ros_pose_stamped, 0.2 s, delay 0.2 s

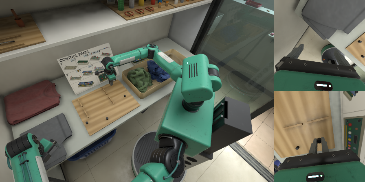R 618 -175 931, 0 0 -100, 84 -54 0, 15. L 584 444 1021, 1 0 -100, 0 -100 0, 110. Base. Camera 180 417 1752, 20 -59 -78, -91 -40 6
right_pose: {position: {x: 0.6185, y: -0.1752, z: 0.9307}, orientation: {x: 0.878, y: 0.479, z: 0.001, w: 0.000}}
right_gripper: {position: 0.0150}
left_pose: {position: {x: 0.5837, y: 0.4437, z: 1.0207}, orientation: {x: 1.000, y: 0.000, z: 0.004, w: 0.001}}
left_gripper: {position: 0.1100}
base: {forward: 0.0000, left: 0.0000, turn_left: 0.000}

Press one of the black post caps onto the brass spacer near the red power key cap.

right_pose: {position: {x: 0.6429, y: -0.2501, z: 0.9713}, orientation: {x: 0.878, y: 0.479, z: -0.001, w: 0.000}}
right_gripper: {position: 0.0003}
left_pose: {position: {x: 0.5838, y: 0.4436, z: 1.0207}, orientation: {x: 1.000, y: 0.000, z: 0.004, w: 0.001}}
